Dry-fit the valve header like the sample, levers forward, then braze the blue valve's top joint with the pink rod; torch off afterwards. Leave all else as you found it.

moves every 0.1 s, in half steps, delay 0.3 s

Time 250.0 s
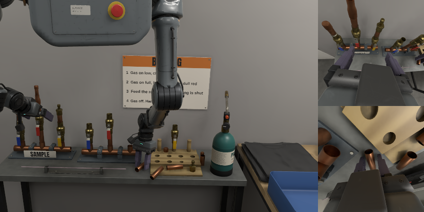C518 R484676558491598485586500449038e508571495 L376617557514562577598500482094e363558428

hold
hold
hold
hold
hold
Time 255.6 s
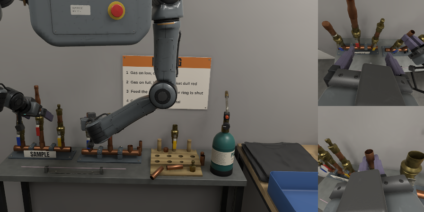C518 R421628582466519592594501534021e505573511 L376617557514562577598500482094e363558428

R500498496500500500500
R500496496
hold
L499498502
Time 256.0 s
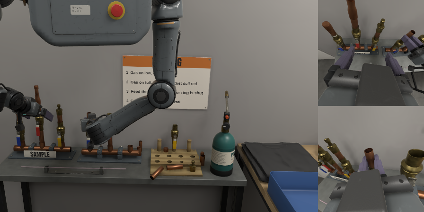C518 R421629582466517592594502534021e504574510 L375617557514562577598500482094e363558428

hold
R500496500
R500492500
R500488500
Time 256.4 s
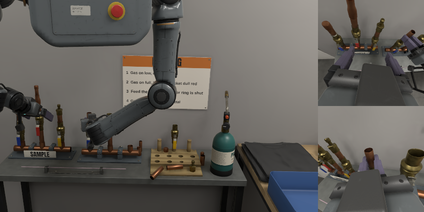C518 R421629582466518592594502534021e505574510 L376617557514562577598500482094e363558428

hold
hold
R498502499498500499500
R498508499496498495500
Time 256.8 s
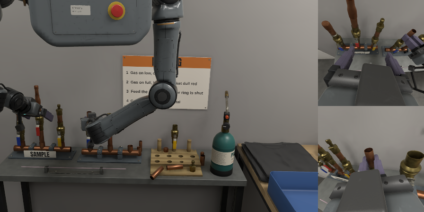C518 R421627582466518592594502534021e505574510 L376617557514562577598500482094e363558428

R501514498
R505516496497500498500
hold
R505508496495500497500
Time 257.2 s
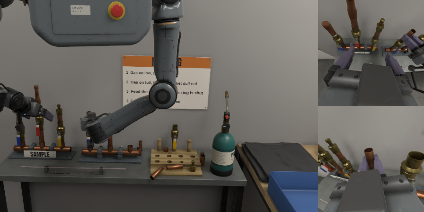C518 R421628582465519592594501535021e505573511 L376617557514562577598500482094e363558428

hold
hold
R502502489501500498500
R501498487506500497514
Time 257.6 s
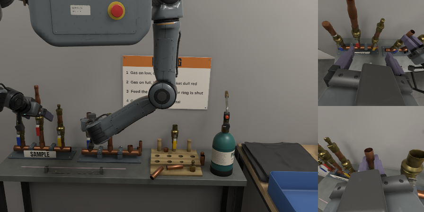C518 R421629583465519592594501535021e505573511 L376617557514562577598500482094e363558428

R499496490
hold
hold
hold
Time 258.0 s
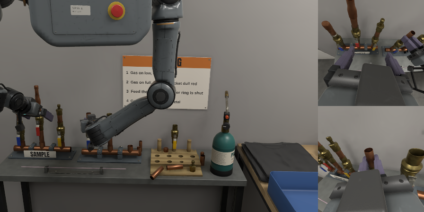C518 R421629581465516593594499535021e504574510 L376617557514562577598500482094e363558428

hold
hold
hold
hold
R511498481497502501500
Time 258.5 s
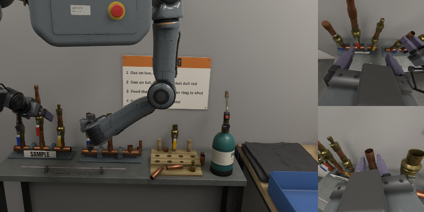C518 R421628581466517592594499535035e504573510 L376617557514562577598500482094e363558428

R523496460495504501505
R541500445485508503500
R557502443476514505500e547490463
R562504446471518506500
R560506449471518506500
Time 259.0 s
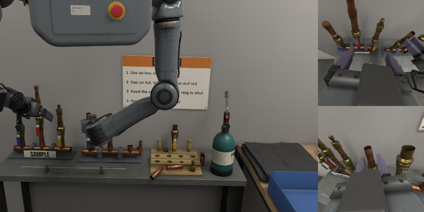C518 R426628573468522592595502532035e510573504 L376617557514562577598500482094e363558428

R561508455471518506500
R561512459471518506500
R562518465471518506500
R562522469471518506500
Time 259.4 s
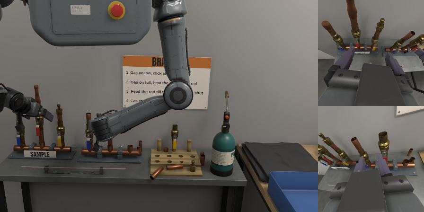C518 R440629562479542589598512517040e520569496 L376617557514562577598500482094e363558428

R564526475471518506500e541484489
R563530479469518505500
R565534485469518505500
R565536487471518506500
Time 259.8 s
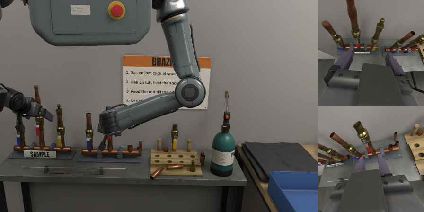C518 R454634555488560579598519500040e529566491 L376617557514562577598500482094e363558428

R567538488471518506500
R566540490469516505500
R565540492469516505500
R565542492471518506500
